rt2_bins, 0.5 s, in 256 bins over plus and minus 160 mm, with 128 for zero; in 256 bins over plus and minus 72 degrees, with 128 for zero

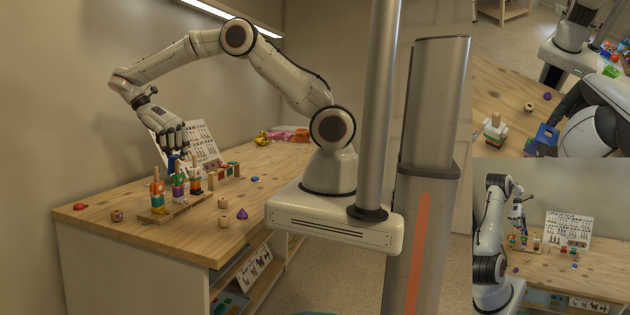R 576 56 196, 2 -26 -97, -100 -1 -2, 17, tips 22 40 176, 22 93 178, 10 64 89, -15 61 80, -31 59 72. Base. Camera -113 870 415, 47 -86 -21, -88 -48 0

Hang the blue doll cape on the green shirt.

0 128 128 104 128 126 128 252 128 128 128 128 128 128 128 128 128 128 128 128 128 128 128 128 128 128
